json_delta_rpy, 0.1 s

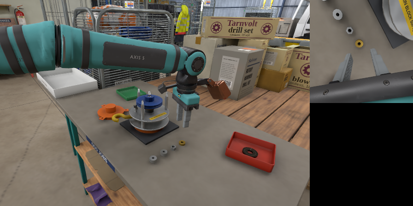R 729 -168 104, 0 0 -100, 36 93 0, 40. Base. Camera 260 -521 454, 61 66 -43, 74 -67 2

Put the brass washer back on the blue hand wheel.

{"arm": {"position": {"x": 0.1, "y": -1.8, "z": -13.3}, "rotation": {"roll": 0.3, "pitch": 0.4, "yaw": 4.8}}}
